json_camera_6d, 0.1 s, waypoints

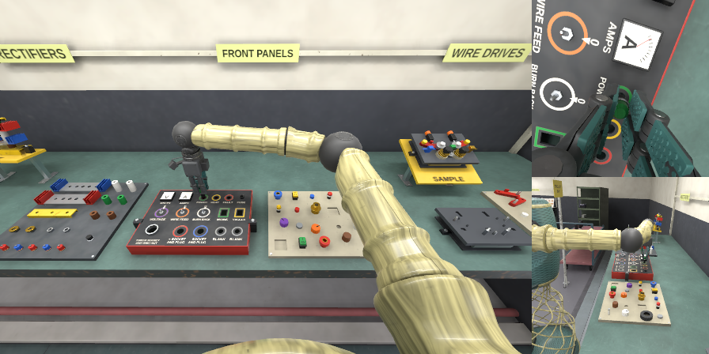R -257 43 818, 0 79 62, 0 -62 79, 16. Base. Head -12 38. Camera 1438, 0 -79 -61
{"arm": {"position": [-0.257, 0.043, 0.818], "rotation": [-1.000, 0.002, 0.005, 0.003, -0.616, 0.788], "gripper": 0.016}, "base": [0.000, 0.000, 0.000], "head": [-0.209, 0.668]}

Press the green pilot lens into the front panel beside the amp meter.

{"arm": {"position": [-0.257, 0.043, 0.818], "rotation": [-1.000, -0.003, 0.012, 0.012, -0.617, 0.787], "gripper": 0.000}, "base": [0.000, 0.000, 0.000], "head": [-0.194, 0.669]}
